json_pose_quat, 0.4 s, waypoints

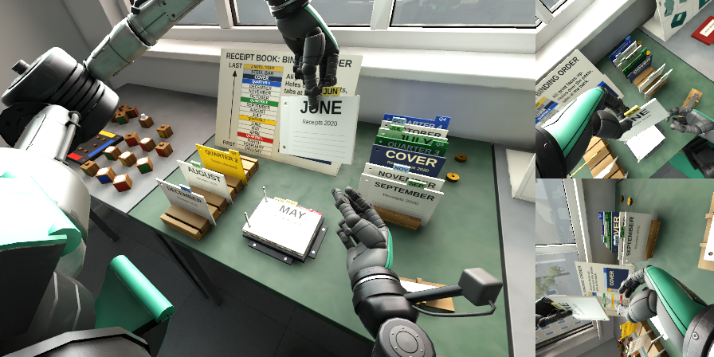R 423 149 917, 44 85 29, 74 -16 -65, 18, tips 15 30 125, 23 63 125, 6 63 125, -10 40 66, -22 39 59. L 493 243 1035, -41 -19 -89, -91 10 40, 0, tips 15 -40 124, 23 -54 126, 7 -54 125, -10 -42 56, -22 -42 51. Base. Head 38 36. Camera 152 54 1239, 52 50 -70, 60 -79 -12
{"right": {"position": [0.423, 0.149, 0.917], "rotation": [0.640, -0.588, -0.102, -0.484], "gripper": 0.018, "thumb": [0.015, 0.030, 0.125], "index": [0.023, 0.063, 0.125], "middle": [0.006, 0.063, 0.125], "ring": [-0.010, 0.040, 0.066], "little": [-0.022, 0.039, 0.059]}, "left": {"position": [0.493, 0.243, 1.035], "rotation": [0.221, 0.666, -0.709, -0.076], "gripper": 0.000, "thumb": [0.015, -0.040, 0.124], "index": [0.023, -0.054, 0.126], "middle": [0.007, -0.054, 0.125], "ring": [-0.010, -0.042, 0.056], "little": [-0.022, -0.042, 0.051]}, "base": [0.000, 0.000, 0.000], "head": [0.663, 0.623]}

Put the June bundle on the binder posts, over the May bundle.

{"right": {"position": [0.443, 0.133, 0.955], "rotation": [0.644, -0.487, -0.202, -0.554], "gripper": 0.020, "index": [0.023, 0.064, 0.125], "ring": [-0.010, 0.041, 0.065]}, "left": {"thumb": [0.018, -0.062, 0.115], "index": [0.021, -0.042, 0.121], "middle": [0.006, -0.043, 0.120]}}
